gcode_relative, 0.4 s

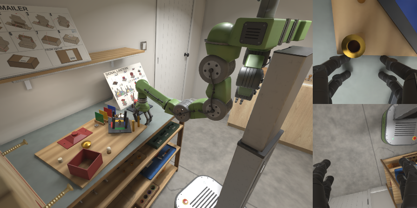R 164 -464 89, 0 0 -100, 0 100 0, 126, tips 18 -74 147, 18 74 147, -18 74 147, -18 -74 147. L 492 268 16, 0 0 -100, 94 35 0, 56, tips 18 36 147, 18 -36 147, -18 -36 147, -18 36 147. Base. Camera -237 794 635, 66 -58 -48, -65 -76 3

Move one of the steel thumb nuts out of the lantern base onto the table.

T1 G91 G1 X0.0 Y-0.7 Z-0.3
T2 G91 G1 X-10.7 Y23.4 Z0.2 A0.1 B0.1 C-1.7 S55.1
T2 M100 (thumb) 0.5 0.1 -1.2
